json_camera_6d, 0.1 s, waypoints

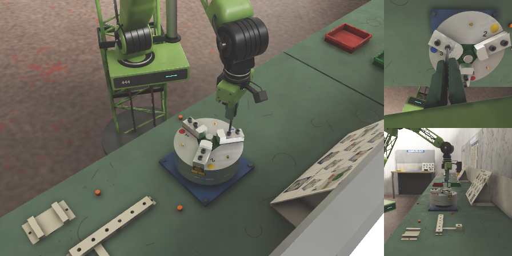R 104 -27 924, -3 69 72, -54 59 -59, 5. Base. Camera 838, 2 -70 -72
{"arm": {"position": [0.104, -0.027, 0.924], "rotation": [0.839, 0.406, -0.362, -0.544, 0.593, -0.593], "gripper": 0.005}, "base": [0.000, 0.000, 0.000]}

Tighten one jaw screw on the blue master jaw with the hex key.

{"arm": {"position": [0.104, -0.028, 0.924], "rotation": [0.933, 0.276, -0.231, -0.359, 0.663, -0.657], "gripper": 0.000}, "base": [0.000, 0.000, 0.000]}
